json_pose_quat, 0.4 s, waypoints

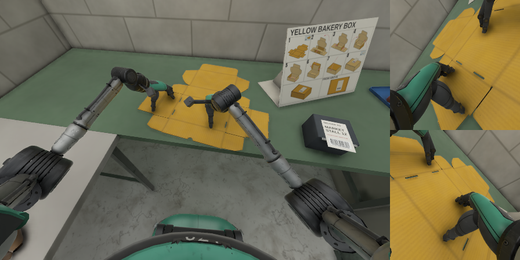R 552 -25 16, 3 3 -100, 99 13 3, 96, tips 14 -6 125, 21 106 124, 4 107 125, -13 107 122, -28 104 102. L 617 189 15, 3 0 -100, -80 60 -2, 96, tips 8 8 123, 21 -106 124, 3 -112 125, -12 -107 122, -28 -104 102. Base. Head 4 46. Camera 143 2 473, 58 5 -81, 7 -100 -1
{"right": {"position": [0.552, -0.025, 0.016], "rotation": [0.001, 0.660, 0.751, 0.020], "gripper": 0.096, "thumb": [0.014, -0.006, 0.125], "index": [0.021, 0.106, 0.124], "middle": [0.004, 0.107, 0.125], "ring": [-0.013, 0.107, 0.122], "little": [-0.028, 0.104, 0.102]}, "left": {"position": [0.617, 0.189, 0.015], "rotation": [0.012, -0.450, 0.893, -0.007], "gripper": 0.096, "thumb": [0.008, 0.008, 0.123], "index": [0.021, -0.106, 0.124], "middle": [0.003, -0.112, 0.125], "ring": [-0.012, -0.107, 0.122], "little": [-0.028, -0.104, 0.102]}, "base": [0.000, 0.000, 0.000], "head": [0.071, 0.803]}

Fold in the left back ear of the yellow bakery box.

{"right": {"position": [0.544, -0.024, 0.004], "rotation": [0.011, 0.660, 0.751, 0.023], "thumb": [0.017, -0.015, 0.122], "middle": [0.004, 0.106, 0.125]}, "left": {"position": [0.606, 0.192, -0.004], "rotation": [0.007, -0.448, 0.894, -0.010], "thumb": [0.021, 0.009, 0.124], "middle": [0.004, -0.106, 0.126]}, "base": [-0.078, 0.019, -0.025], "head": [0.069, 0.802]}
